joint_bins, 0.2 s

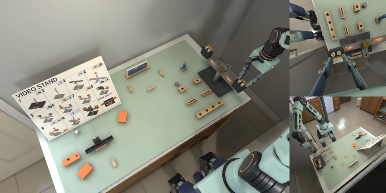R joints 71 25 29 104 -12 56 -126, 349 -341 194, 1 3 -100, 100 -2 1, 39. Torso joints 376. Base. Camera 169 357 987, 40 -25 -88, -52 -85 0

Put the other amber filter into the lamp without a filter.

128 128 128 128 128 128 128 74 128 128 128 128
